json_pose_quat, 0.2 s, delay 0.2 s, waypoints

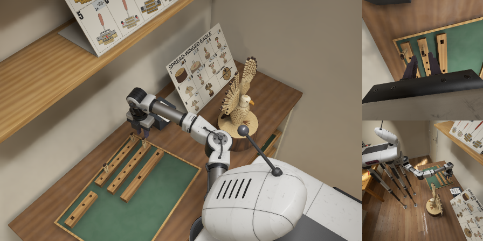R 781 -292 984, 0 0 -100, -100 -10 0, 28. Base. Camera 82 341 2209, 39 -50 -78, -80 -60 -1
{"arm": {"position": [0.781, -0.292, 0.984], "rotation": [0.002, 0.741, -0.671, 0.001], "gripper": 0.028}, "base": [0.000, 0.000, 0.000]}

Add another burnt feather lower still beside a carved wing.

{"arm": {"position": [0.781, -0.292, 0.980], "rotation": [0.000, 0.741, -0.672, 0.002]}}
